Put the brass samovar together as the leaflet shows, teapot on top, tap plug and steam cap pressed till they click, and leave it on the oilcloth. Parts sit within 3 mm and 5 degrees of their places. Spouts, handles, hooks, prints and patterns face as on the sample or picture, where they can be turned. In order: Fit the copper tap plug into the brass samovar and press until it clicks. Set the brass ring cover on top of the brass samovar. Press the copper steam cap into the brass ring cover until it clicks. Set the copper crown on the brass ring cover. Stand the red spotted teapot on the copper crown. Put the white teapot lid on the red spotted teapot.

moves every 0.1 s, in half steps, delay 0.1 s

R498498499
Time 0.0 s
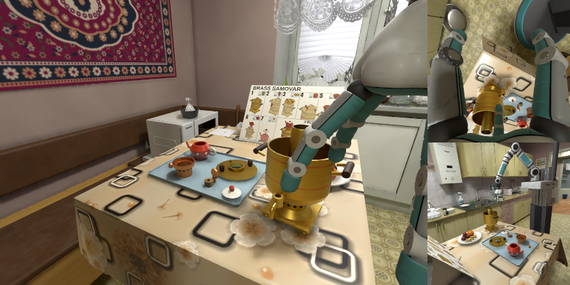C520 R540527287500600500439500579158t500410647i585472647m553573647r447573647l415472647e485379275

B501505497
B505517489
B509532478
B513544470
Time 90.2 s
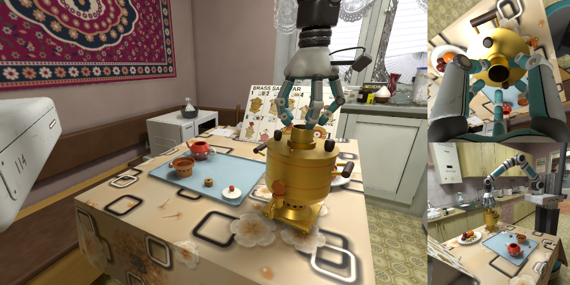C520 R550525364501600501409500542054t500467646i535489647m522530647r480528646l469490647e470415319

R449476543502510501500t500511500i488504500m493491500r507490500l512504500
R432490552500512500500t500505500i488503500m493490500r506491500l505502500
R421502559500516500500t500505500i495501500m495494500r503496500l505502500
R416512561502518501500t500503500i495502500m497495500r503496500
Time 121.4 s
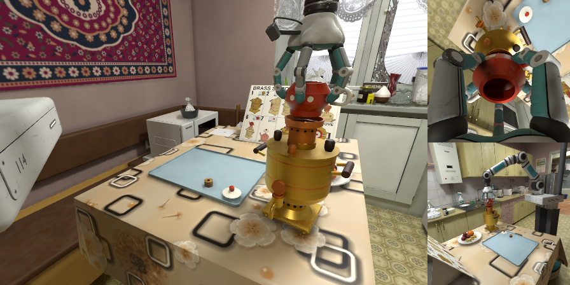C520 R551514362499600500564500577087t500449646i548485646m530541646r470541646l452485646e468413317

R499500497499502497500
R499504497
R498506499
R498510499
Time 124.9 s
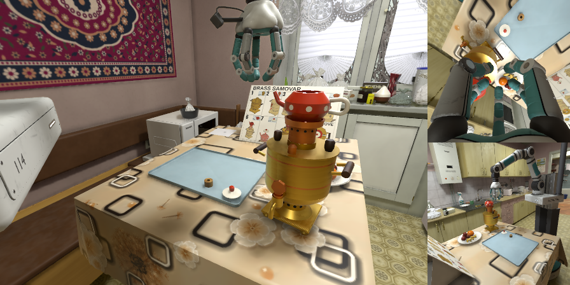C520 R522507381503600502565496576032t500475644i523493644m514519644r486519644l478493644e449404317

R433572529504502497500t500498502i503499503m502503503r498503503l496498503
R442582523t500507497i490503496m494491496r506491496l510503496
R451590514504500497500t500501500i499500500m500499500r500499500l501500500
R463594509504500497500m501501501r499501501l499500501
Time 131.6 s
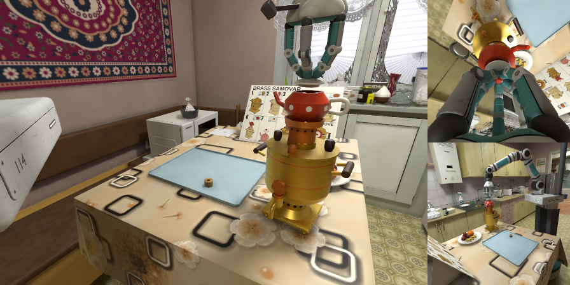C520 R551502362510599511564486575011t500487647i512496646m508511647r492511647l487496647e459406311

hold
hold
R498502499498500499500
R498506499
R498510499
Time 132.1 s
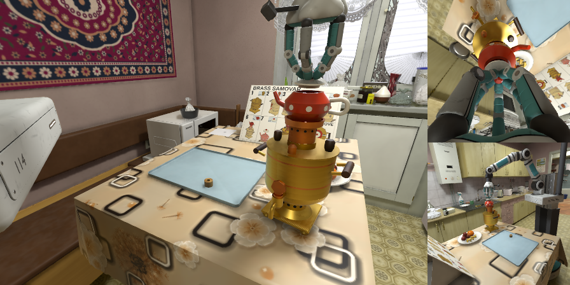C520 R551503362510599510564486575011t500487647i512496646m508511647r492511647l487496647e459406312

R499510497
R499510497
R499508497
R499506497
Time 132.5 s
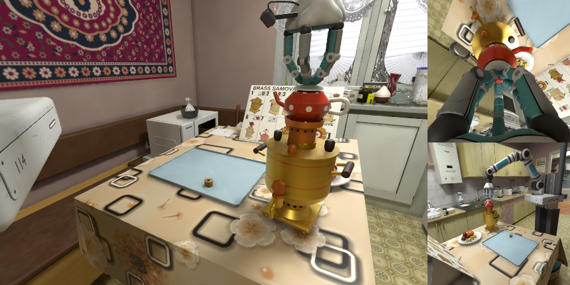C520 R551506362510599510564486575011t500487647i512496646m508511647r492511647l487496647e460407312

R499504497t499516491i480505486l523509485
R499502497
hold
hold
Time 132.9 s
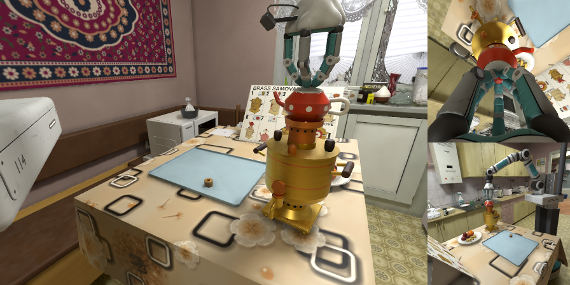C520 R551507362510599510564486575011t500487647i512496646m508511647r492511647l487496647e460407312

R499502497t500508496i489503494m492491494r507488493l512504493
Rt500500499i499500500m500499500r500499500l501500500
Rt500499500i501500500m500501500r499500500l499500500
Rr500500499
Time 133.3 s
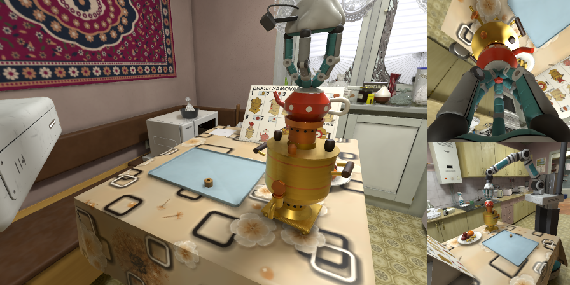C520 R551507362510599510564486575014t500485647i514496647m509512648r491513648l485496648e460407312

Rt500499500i500500499m500500499r500500499l500500499
Ri501499499m500500499r500500499l499500499
Rt500495499i505498499m503503499r497504499l495498499
Rt500491500i509497500m505507499r495507499l492497499
Rt500489499i507498500
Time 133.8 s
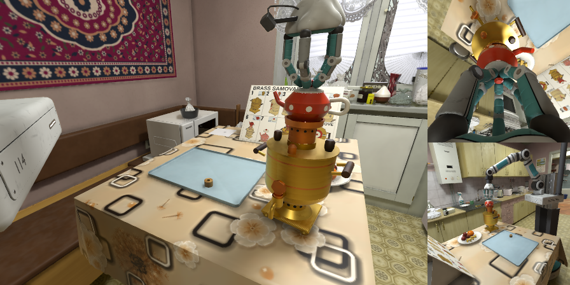C520 R551507362510599510564486575019t500482646i517495646m510514647r490515647l483495647e461407312

R497494496t500498500i501500501m501501500r499501500l499499500
R497482496t500499500i502499500m501502500r499501500l499499500
R496466495t500497500i505498500m503504500r498503500l496499500
R494450494t500493500i509497500m505507500r495506500l492498500
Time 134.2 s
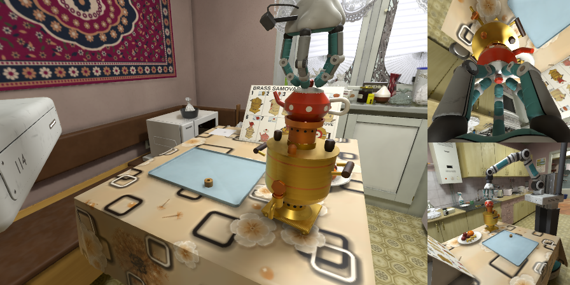C520 R551505362510599510564486575030t500476646i521493646m513518646r487519647l478493646e459406312

R493440492t500490500i510497500m506509500r494508500l490497500
R493438492t500489500i511497500m507509500r493509500l489496500
R493444492r495507500
R495454493
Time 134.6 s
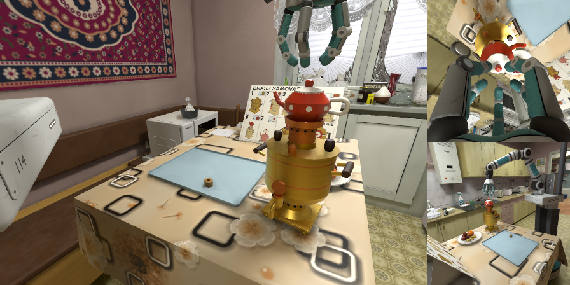C520 R549493361510599510564486575053t500465646i533490646m520528646r480527647l467490646e455404309

R497468494
R497484496r499501500
hold
hold
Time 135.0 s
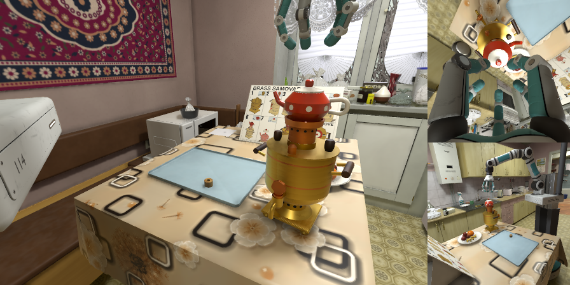C520 R549487360510599510564486575059t500462646i536489646m522530646r478530647l464488646e454403309

hold
hold
hold
hold
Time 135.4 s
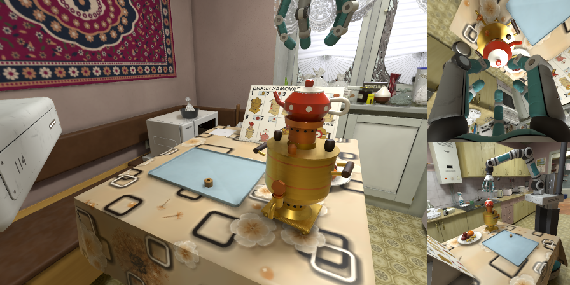C520 R549487360510599510564486575060t500462646i536489646m522530646r478530647l464488646e454403309

hold
hold
hold
hold
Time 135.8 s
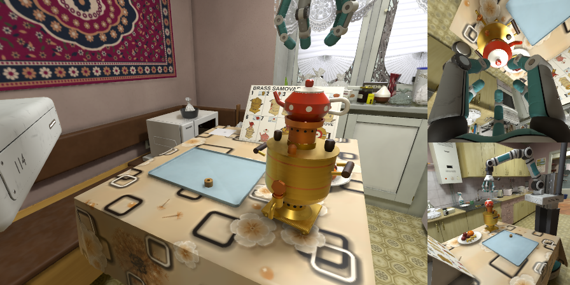C520 R549487360510599510564486575060t500462646i536489646m522530646r478530647l464488646e454403309

done
